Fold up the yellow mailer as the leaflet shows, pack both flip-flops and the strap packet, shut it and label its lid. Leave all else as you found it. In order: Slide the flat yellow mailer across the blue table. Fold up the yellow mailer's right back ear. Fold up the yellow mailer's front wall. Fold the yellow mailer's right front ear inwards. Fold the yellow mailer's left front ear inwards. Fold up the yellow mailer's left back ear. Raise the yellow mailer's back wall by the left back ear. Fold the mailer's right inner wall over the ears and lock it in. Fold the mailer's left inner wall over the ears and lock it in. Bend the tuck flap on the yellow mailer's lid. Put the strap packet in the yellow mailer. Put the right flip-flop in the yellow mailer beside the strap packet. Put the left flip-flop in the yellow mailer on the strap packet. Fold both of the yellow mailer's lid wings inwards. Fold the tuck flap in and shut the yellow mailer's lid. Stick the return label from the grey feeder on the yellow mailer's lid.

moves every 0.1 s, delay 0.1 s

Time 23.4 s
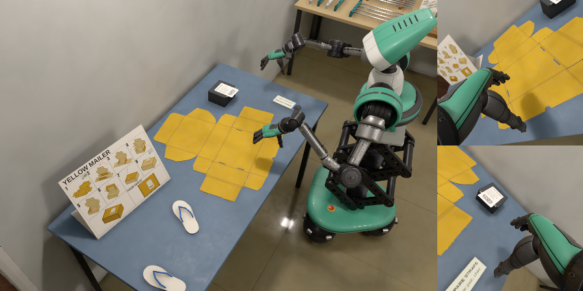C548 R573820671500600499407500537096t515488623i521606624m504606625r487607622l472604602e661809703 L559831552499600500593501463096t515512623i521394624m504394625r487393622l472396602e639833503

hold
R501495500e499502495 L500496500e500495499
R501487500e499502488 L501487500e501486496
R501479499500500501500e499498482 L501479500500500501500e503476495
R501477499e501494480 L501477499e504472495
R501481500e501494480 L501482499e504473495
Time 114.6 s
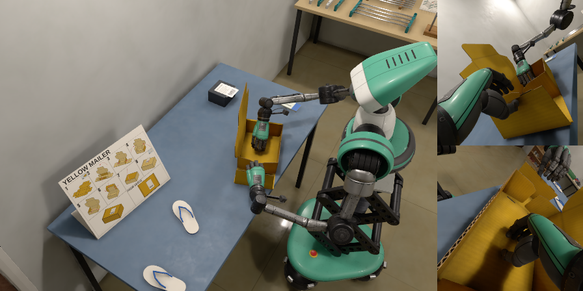C548 R556866577499600500479500402029t515525624i521568625m504571625r487572622l473574609e638821622 L546846521500571571499571429027t519470623i521428625m504428625r487427621l473426610e620839444

L505513528500501500500t499507501
L504514525t499507501
L502510516t499506501
Lt498505501
Lt498504501
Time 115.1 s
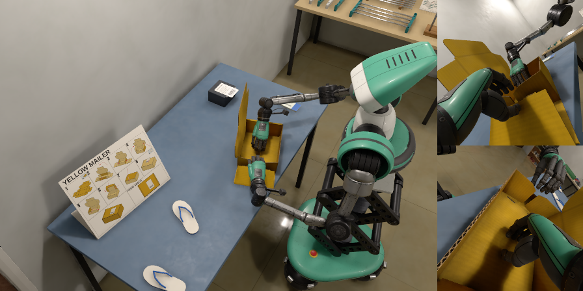C548 R556866577499600500480499402029t515525624i521568625m504571625r487572622l473574609e638821622 L548850529501571570498570429034t517477624i521428625m504428625r487427621l473426610e620841449

hold
L498500499t498498500i500502500m500502500r500502500l500502500
L494496492499506499500t499494499i500505500m500504500r500504500l500504500
L490492485498511500500t499494499r500504500l500504500
L489493481493510501500t499495500i500505500m500504500r500504500l500505500
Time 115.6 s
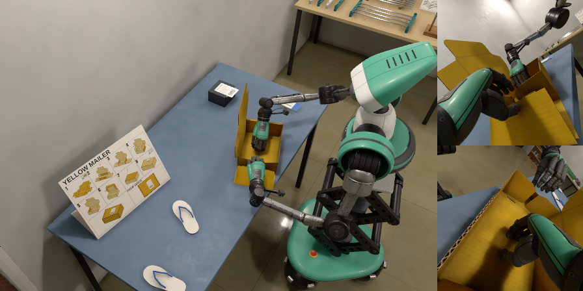C548 R556866577499600500480499402029t515525624i521568625m504571625r487572622l473574609e638821622 L546849526506572569493569428027t516474624i521432625m504432625r487431621l473430610e615840447

L493497482489505501500t499497500i500505500m500504500r500504500l500505500
L496500486488503501500t500497500i500505500m500504500r500504500l500506500
L497502492489503502500t500496500i500505500m500504500r500504500l500506500
L497503494490503502500t500502500i500505500m500504500r500504500l500506500
L498503494490503501500t500503500i500505500m500504500r500504500l500506500
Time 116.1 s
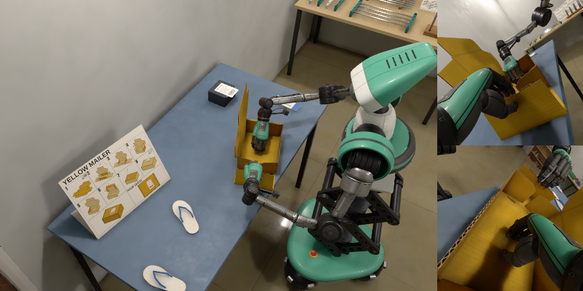C548 R556866577499600500480499402029t515525624i521567625m504571625r487572622l473574609e638821622 L544849518509584553485554417016t515469624i521440625m504438625r487437621l473438610e608834442

L498504494487502502500i500505500m500504500r500504500l500506500
L497506495484500503500i500505500m500504500r500504500l500506500
L497506496482500504500i500505500m500504500r500504500l500505500
L498505497482500504500i500505500m500504500r500504500
L499504498486496502500m500504500r500504500
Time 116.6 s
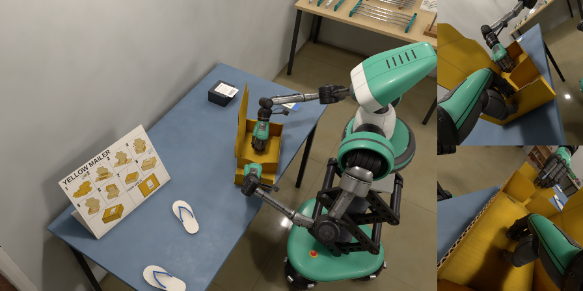C548 R556866577499600500480499402029t516525624i521567625m504571625r487572622l473574609e638821622 L544852514504597524482525405011t515473624i521448626m504445625r487444621l473447610e603829437

L499503499491493501500m500504500r500504500
L499503499493491501500t500497500i500502499m500499500r500504500
L499502499493491501500t501490498i500505498m500501499
L499495502494495501500t502481495i499509496m500503498
L500487505496499500500t503474490i499513494m500506497r500505500l500504500
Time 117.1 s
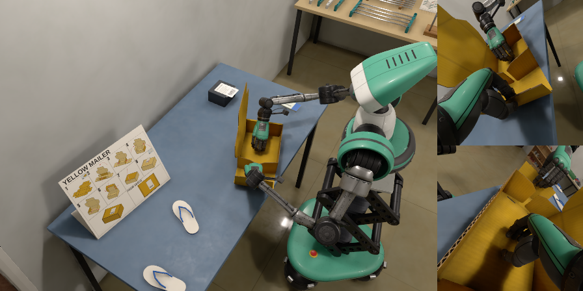C548 R556866577499600500480500402029t515525624i521567625m504571625r487572622l473574609e638821622 L544851513500599512494512401000t515466623i520453624m504449624r487448622l472447610e603827435

L500481509496501500500t503476490i499512494m500505497r501504498l500503499
L500479512496501500500t503476490i500514494m500504498r502506498l501504498
L501478516496502500500m500503499l502504498
L502478519496502500500r501504498l501503499
L502480522495502501500r500504498
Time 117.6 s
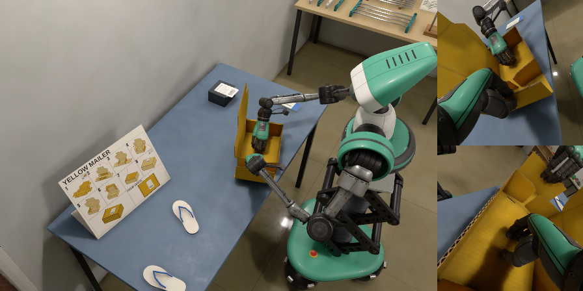C548 R556866577499600500480500402029t516525624i521567625m504571625r487572622l473574609e638821622 L545840520500600504491504401000t515466623i521454624m504451623r488450622l472448610e594825439

L503482524495502501500i499512494
L503485524495503501500m501502499
L503489522495503500500
L501494515
hold
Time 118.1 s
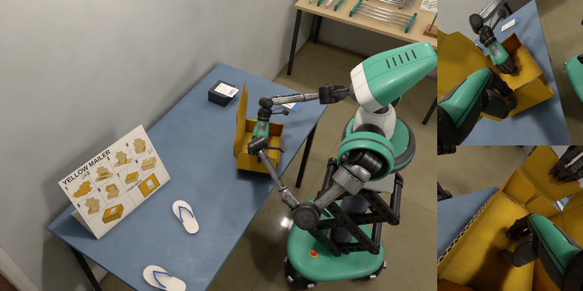C548 R556866577499600500480499402029t516525624i521567625m504571625r487572622l473574609e638821622 L547835529499600496486496401000t515465623i519453624m505451623r487450621l472448610e585822448

hold
hold
Lt501488496i500507497m500501500r500502499l501502499
Lt500501500i500501500m500501500r500501500l500499500
Li500499500m500499500r500499500
Lt500501500i500498500m500498500r500498500l500498500
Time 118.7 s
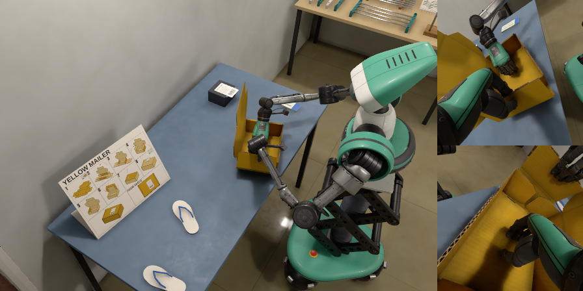C548 R556866577499600500480499402029t515525624i521567625m504571625r487572622l473574609e638821622 L547835530499600496486496401001t515468623i519452625m505450623r487450622l473447610e585822449

Lt500501500i500496501m500497500r500497500l500498500
Lt500501500i500497500m500496500r500497500l500498500
Lt500507500i500486501m500488501r500490500l500490499
Lt500515500i500484501m500488501r501485500l499483500
Lt500521500i501482501m500485501r501482500l500483500
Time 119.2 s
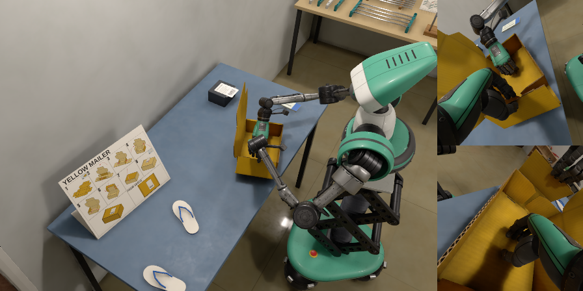C548 R556866577499600500480500402029t515525624i521567625m504571625r487572622l473574609e638821622 L547835530499600497487497401028t515480624i519436626m505437624r487436622l472432610e585823448

Lt500522500i501483500m500485501r500482500l500484500
Lt500516500i501479499m500482501r500480500l500481499
Li501482499m500481500r500484500l500485499
Lt500501500r500490500
Lt500498500l500497499
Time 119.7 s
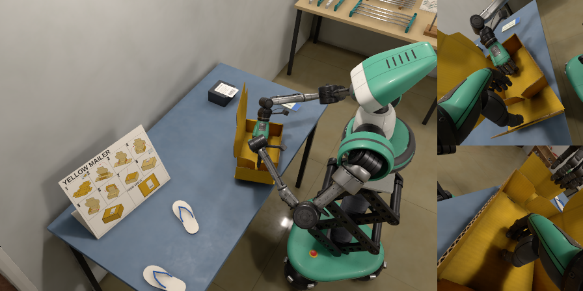C548 R556866577499600500480500402029t515525624i521567625m504571625r487572622l473574609e638821622 L547835530499600497487497401071t515499624i521412625m504413625r488412622l472410609e585823448

Lt500497500
hold
L495496497503497500500
L490487490508493500500
L487482482513490499500l500501500
L486484474516491498500
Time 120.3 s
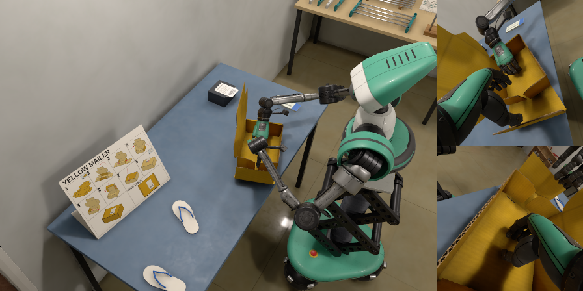C548 R556866577499600500480499402029t516525624i521568625m504571625r487572622l473574609e638821622 L545831527499600505493505400070t515496624i521411625m504411625r487411622l472409608e588823444

L487490467517494498500l500499500
L488497458517498499500l500499500e532509479
L488506453516500499500e533511483
L489515451514500499500e531511488
L490526456512500499500
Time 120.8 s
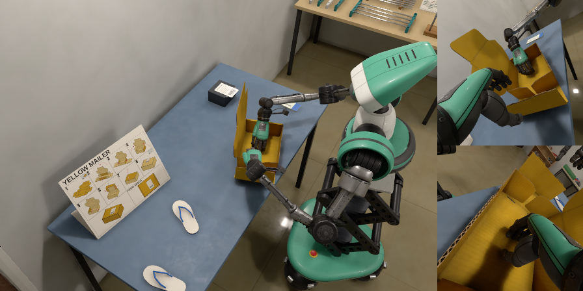C548 R556866577499600500480499402029t515525624i521567625m504571625r487572622l473574609e638821622 L539828508499594535500535406070t515496624i521411625m504411625r487411622l472408608e605827434

L492536466509500500500
L494544481508501500500
L498548497508501499500
L501544512509500499500
L503534524511500500500
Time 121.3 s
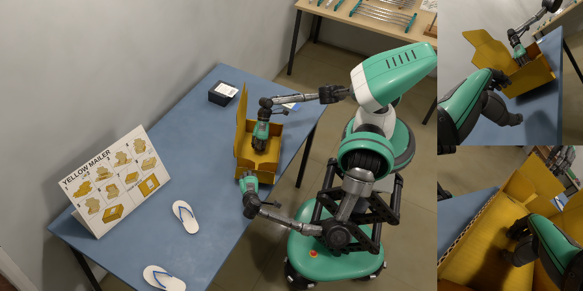C548 R556866577499600500480499402029t515525624i521567625m504571625r487572622l473574609e638821622 L537847497500586552500552414070t515496624i521411625m504411625r487411622l472408608e614835438

L505522530513500500500
L505512532515500500500
L505506532515500500500
L505502531514500499500
L505499529514500499500
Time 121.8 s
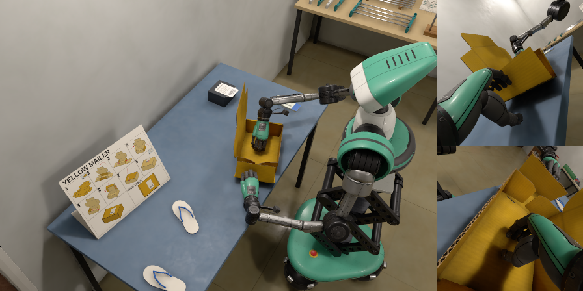C548 R556866577499600500480500402029t515525624i521567625m504571625r487572622l473574609e638821622 L540855514500568573500573432070t515496624i521411625m504411625r487411622l472408608e618842451

L505495527515500500500i500499501
L504492526512501500500
L504490525508502500500
L503488524504504500500
L503487522501506500500
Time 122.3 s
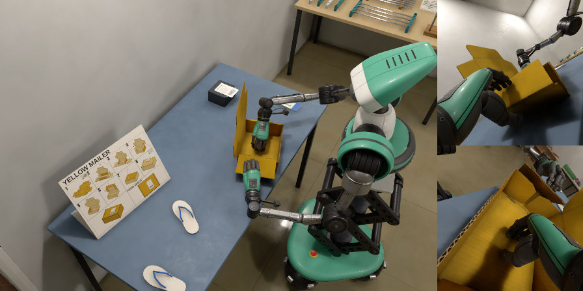C548 R556866577499600500480500402029t515525624i521567625m504571625r487572622l473574609e638821622 L542851527501553585498585447070t515496624i521410626m504411625r487411622l472408608e619845460

L503489523497508500500
L503492524494508500500i500501500
L504496525490507501500t501497501
L504500525487505502500i500501499
L503501519488503502500
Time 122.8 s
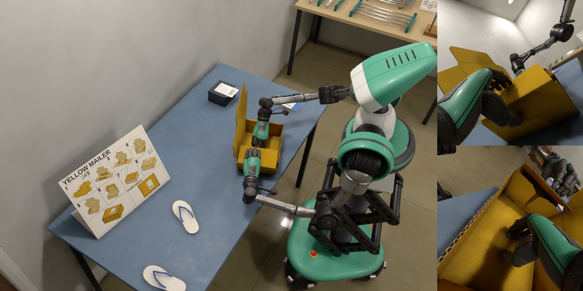C548 R556866576499600500480500402029t515525624i521567625m504571625r487572622l473574609e638821622 L545846538511562578490578439072t514498624i521410626m504411625r487411622l472408608e611843462

L501502510t501497501
hold
Lt501497500
hold
L498502502497501500500t500502500i500507501m500505501r500504500l500507501
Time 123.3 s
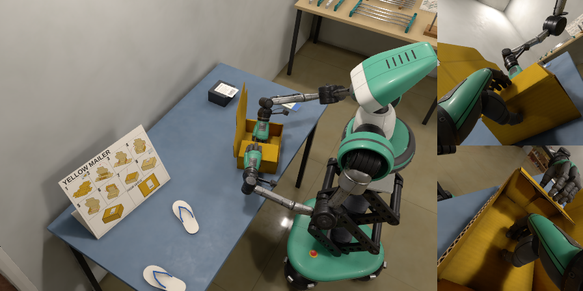C548 R556866576499600500480500402029t515525624i521567625m504571625r487572622l473574609e638821622 L546847542512568572488573433070t515495625i521411625m504411625r487411622l472408608e610842461

L497503504492501501500t500503500
L496505505488501502500i500506500m500505500r500504500l500506500
L496506504487501503500i500498500m500505500r500505500l500505500
L496507503487500503500m500505500r500505500l500505500
L496506503487500503500i500501500m499500500r500506500l500503500
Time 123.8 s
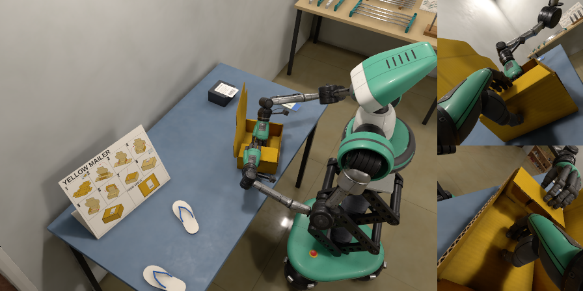C548 R556866577499600500480499402029t515525624i521567625m504571625r487572622l473574609e638821622 L545849543511580559485560421067t515498625i521415626m505417625r487417622l473418609e605840460

L497507503486500502500t500493501i500507500m499500500l500501500
L498506502486500502500
L500506501490498505500t500493500
L501505499495496509500m500502500r500501500
L501507498498495512500t500497500i500504500
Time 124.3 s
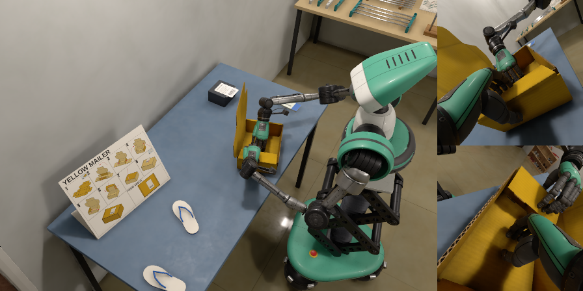C548 R556866577499600500480499402029t515525624i521567625m504571625r487572622l473574609e638821622 L544852543503591541483541410061t515493625i521418626m504417625r488421622l473420609e602838457

L501508497499494513500l500501500
L500510497499494513500
L500511496499495513500t500498500i500505500
L500513496499495513500
L499514496498494514500m501504499
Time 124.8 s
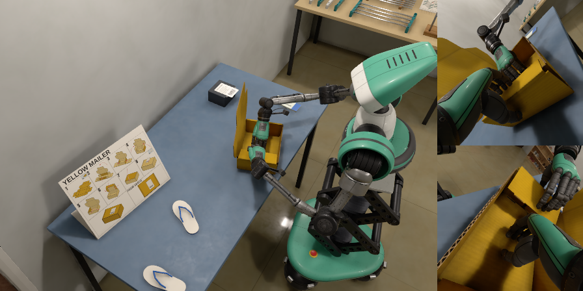C548 R556866577499600500479499402029t515525624i521568625m504571625r487572622l473574609e638821622 L545852542478588542482538409062t515491625i521413625m503415626r488422622l473421609e612840451

L499514496498494513500
L498515496497495513500
L498516496497495513500
L498517496497495512500
L497518496497494512500
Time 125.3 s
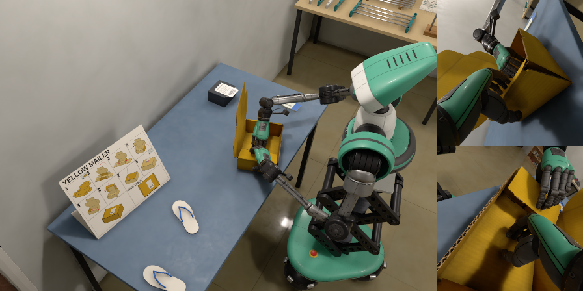C548 R556866577499600500479499402029t515526624i521568625m504571625r487572622l473574609e638821622 L546853541454579541481536409065t515490625i519408625m504412626r488422622l473421609e623841447

L497518496497494512500
L496519496496495510500i502515501
L495521497495497505500
L494522497
L494523497494499500500
